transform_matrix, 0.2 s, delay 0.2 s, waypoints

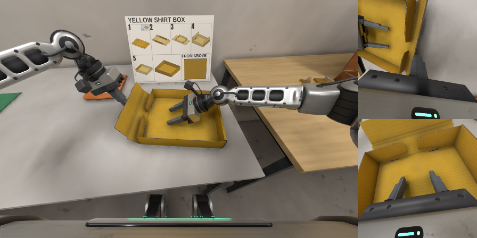R 437 33 18, 5 83 -56, 100 -6 0, 61. L 444 202 87, -2 -38 -92, 5 92 -38, 0. Base. Head 0 52. Camera 115 0 400, 62 0 -78, 0 -100 0
right matrix: 0.034 0.998 0.053 0.437 0.558 -0.063 0.827 0.033 0.829 0.001 -0.559 0.018; gripper: 0.061
left matrix: -0.999 0.047 -0.024 0.444 0.053 0.922 -0.384 0.202 0.004 -0.385 -0.923 0.087; gripper: 0.000
base: 0.000 0.000 0.000
head: 0.001 0.899

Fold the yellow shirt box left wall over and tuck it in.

right matrix: 0.039 0.998 0.047 0.434 0.573 -0.061 0.817 0.031 0.818 -0.005 -0.575 0.010
left matrix: -0.999 0.047 -0.024 0.444 0.052 0.924 -0.378 0.162 0.004 -0.379 -0.926 0.107
head: 0.003 0.898
